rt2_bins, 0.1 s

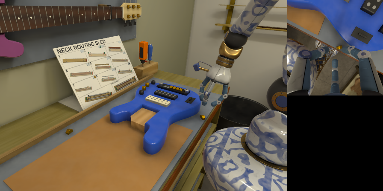R 293 -142 102, 17 20 -96, -4 -98 -21, 39, tips 0 -27 146, 24 15 147, -23 13 146. Base. Camera 139 558 459, 49 -75 -45, -83 -56 3

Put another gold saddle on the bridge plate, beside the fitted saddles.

0 130 127 125 142 130 98 186 128 128 128 128 128 128 128 128 128 128 128 128
